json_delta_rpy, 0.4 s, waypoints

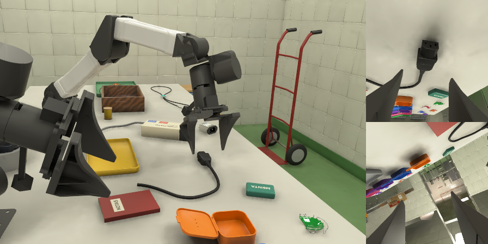R 270 -305 121, 93 5 -37, 6 96 28, 75. L 495 -26 45, 11 -46 -88, 99 11 7, 75. Camera 316 -776 358, 14 94 -31, 99 -14 4

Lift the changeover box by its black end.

{"right": {"position": {"x": 0.0, "y": 0.1, "z": 0.0}}, "left": {"position": {"x": -6.8, "y": 40.4, "z": 42.0}, "rotation": {"roll": 1.7, "pitch": 2.5, "yaw": 13.3}}}
